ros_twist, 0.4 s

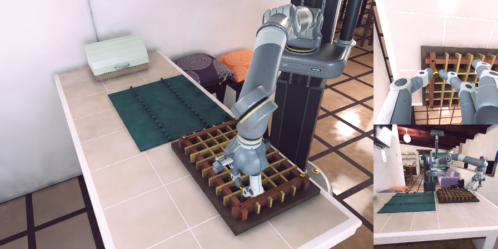R 803 41 144, -6 -7 -100, -54 -84 9, 11, tips 0 -18 176, 30 94 176, 0 16 178, -30 94 176. Base. Camera 1379 244 794, -68 -45 -58, -51 86 -6

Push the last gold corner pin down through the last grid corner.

twist: {linear: {x: 0.008, y: 0.004, z: -0.012}, angular: {x: 0.00, y: 0.00, z: 0.00}}
gripper: {position: 0.000}
thumb: {thumb_x: 0.000, thumb_y: 0.000, thumb_z: 0.000}
index: {index_x: 0.000, index_y: 0.000, index_z: 0.000}
middle: {middle_x: 0.000, middle_y: 0.000, middle_z: 0.000}
ring: {ring_x: 0.000, ring_y: 0.000, ring_z: 0.000}
cmd_vel: {linear: {x: 0.000, y: 0.000}, angular: {z: 0.000}}
